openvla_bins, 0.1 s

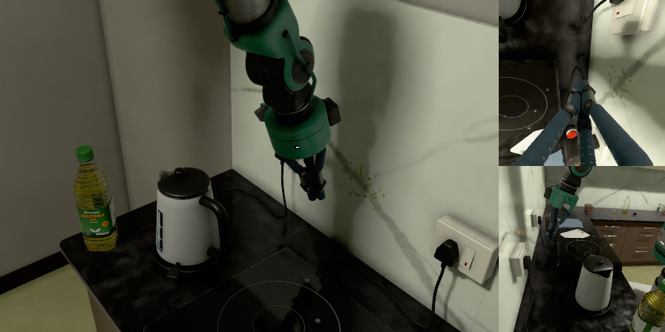R 124 49 951, 27 68 68, 8 -72 69, 2. Camera 748, 0 -84 -54

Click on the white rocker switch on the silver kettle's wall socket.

116 121 141 129 128 126 1
